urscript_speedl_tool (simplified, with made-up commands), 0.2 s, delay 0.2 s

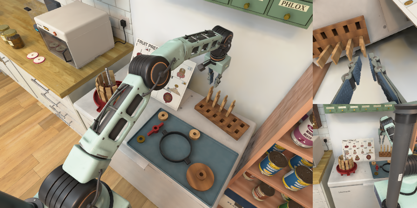R 292 639 678, 18 97 16, -68 0 74, 21. Base. Camera 815, 1 77 64, 100 -1 0

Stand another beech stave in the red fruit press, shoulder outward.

speedl(in_tool([0.011, 0.001, 0.071, -0.05, -0.01, -0.03]), a=5)
rq_move(217)
set_base([0.000, 0.000, 0.00])
